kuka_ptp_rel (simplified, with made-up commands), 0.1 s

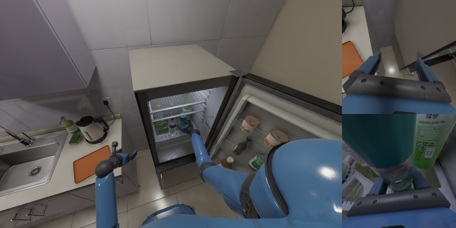R joints 14 19 57 52 -25 120, 715 -297 113, 87 12 -47, 14 -99 0, 62. L joints 0 -9 121 18 -70 157, 510 154 221, 65 -28 -71, -40 -92 0, 94. Torso joints 845. Base. Head -16 46. Camera 106 -22 923, 67 -19 -72, -27 -96 0

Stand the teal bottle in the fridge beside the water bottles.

R: PTP_REL {A1 0.02, A2 -0.14, A3 0.28, A4 -0.15, A5 -0.08, A6 0.17}
R: GRIP(74.7)
L: PTP_REL {A1 0.00, A2 -0.09, A3 0.14, A4 0.00, A5 -0.01, A6 0.01}
